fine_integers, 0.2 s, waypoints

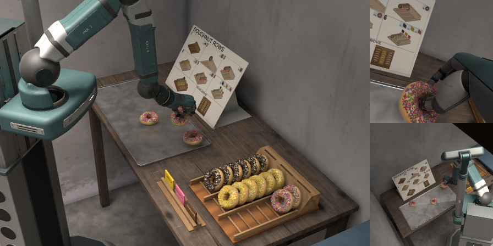R 393 369 908, 0 34 -94, 89 43 15, 13, tips 15 26 124, 16 65 125, 6 44 65. Base. Camera 836 -1047 1903, -25 78 -57, 95 31 1
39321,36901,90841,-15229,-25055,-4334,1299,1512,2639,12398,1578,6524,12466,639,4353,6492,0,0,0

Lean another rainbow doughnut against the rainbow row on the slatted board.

44083,33260,91362,-17111,-23448,-5191,0,1602,3122,12310,1626,6078,12365,635,4355,6483,-3,3,5
